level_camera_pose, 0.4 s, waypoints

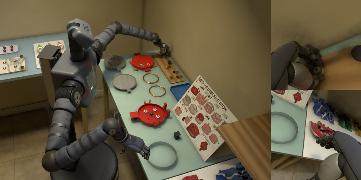R 37 1082 787, 0 100 0, 100 0 -1, 96, tips 15 -12 123, 21 106 124, 4 106 125, -13 107 122, -28 104 102. L 276 1271 1886, 0 100 0, -82 0 -57, 15, tips 14 -33 124, 24 -63 125, 6 -63 125, -10 -40 61, -21 -40 55. Base. Camera 1295, 2 66 75, 100 -4 0
R509771447500600500600500499096t500500500i500500500m500500500r500500500l500500500 L569818722500600500418500443015t500500500i500500500m500500500r500500500l500500500 B500500500

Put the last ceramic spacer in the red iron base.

L569812721500600500418500443001t503478492i498512496m500510496r500499496l500499497
